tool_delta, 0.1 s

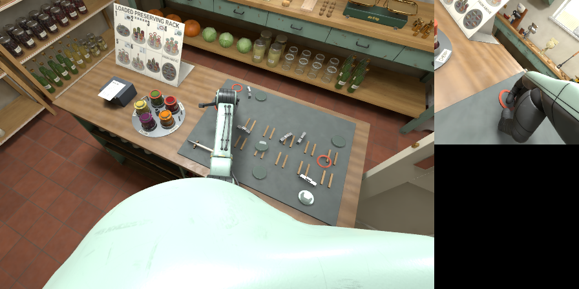R 20 790 645, 0 100 2, 4 -2 100, 4, tips 22 39 128, 24 73 130, 8 52 89, -13 48 79. Head -17 60. Camera 796, 0 87 50, 100 0 0

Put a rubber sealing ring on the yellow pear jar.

R500499501500500500499t500500501i500498500m500500500r500500500
